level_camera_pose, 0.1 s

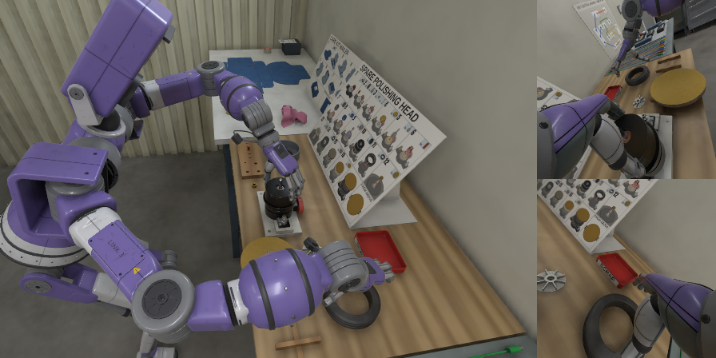R 216 648 376, -2 100 3, 87 0 50, 96, tips 15 -35 108, 21 128 108, 4 129 110, -12 129 106. L 50 598 662, 0 100 -1, -77 0 64, 80, tips 16 0 125, 21 -95 126, 4 -96 125, -13 -91 121. Base. Camera 703, 2 65 76, 100 -3 0
R554662344498600503587500550096t500500500i500500500m500500500r500500500 L512650416500600499423500564080t500500500i500500500m500500500r500500500 B500500500

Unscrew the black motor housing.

L513650416499600500403499524065t501469499i499518501m500511500
